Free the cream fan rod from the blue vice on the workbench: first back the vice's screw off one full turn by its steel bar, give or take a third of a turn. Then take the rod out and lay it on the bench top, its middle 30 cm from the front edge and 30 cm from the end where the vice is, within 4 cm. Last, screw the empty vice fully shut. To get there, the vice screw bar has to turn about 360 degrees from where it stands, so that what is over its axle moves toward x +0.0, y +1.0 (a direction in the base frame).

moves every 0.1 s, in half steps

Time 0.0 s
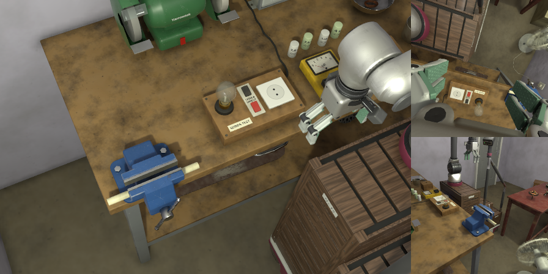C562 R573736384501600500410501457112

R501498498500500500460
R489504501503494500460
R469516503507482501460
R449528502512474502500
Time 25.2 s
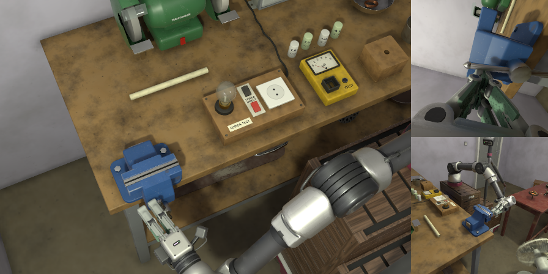C562 R478802359441500581500600499000

R602496546501524498500
R599510547501526498500
R578520535500522500500
R549530522500514500500
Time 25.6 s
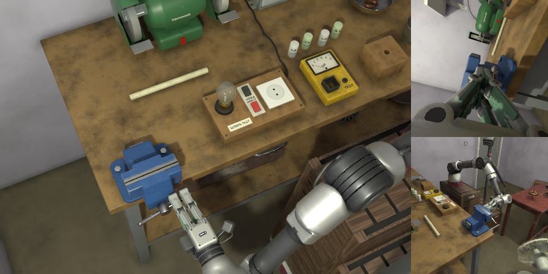C562 R495805367454500589499600500000

R530530514500510500500
R519524508
R512522504498504499500
R510520503
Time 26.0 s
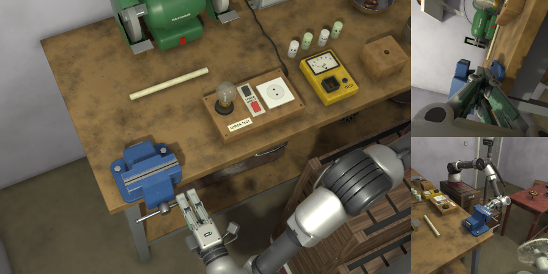C562 R498810369457500590500600500000

R506512502
hold
R504504501
hold
R504500498
R504488485
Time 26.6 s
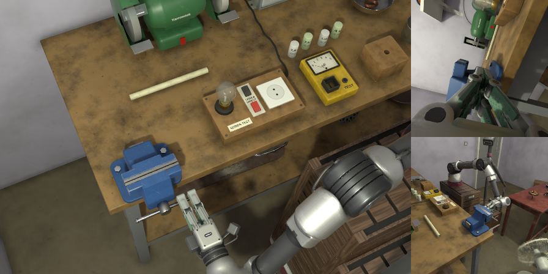C562 R498811369457500590500600500000

R508474468500500500540
R517468441500500500540
R527468422500500500540
R534470417500500500540
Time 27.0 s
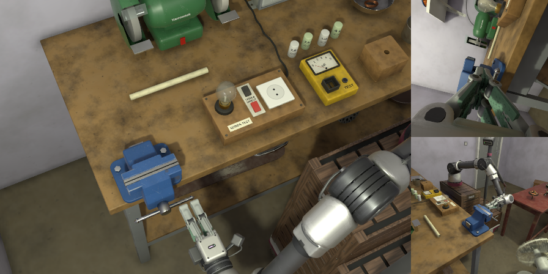C562 R501806359457500590500600500000

R533470424500502500540
R524474442500502500540
R516480461500500500540
R509488482502500501540
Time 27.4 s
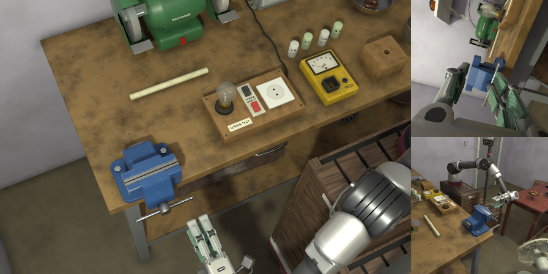C562 R506801346457500590501600500058

R505494494502500501540
R503498500500500500530
hold
hold
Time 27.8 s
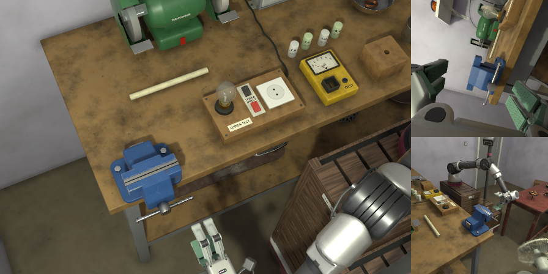C562 R506801345457500590501600500112

hold
R501496498
hold
hold
hold
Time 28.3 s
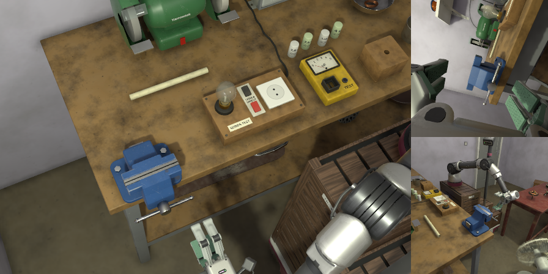C562 R506801345457500590501600500112

hold
hold
hold
hold
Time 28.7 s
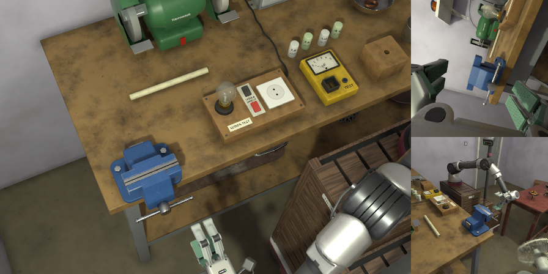C562 R506801345457500590501600500112

hold
hold
hold
hold
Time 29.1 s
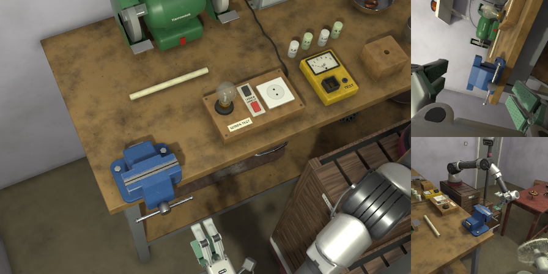C562 R506801345457500590501600500112

done
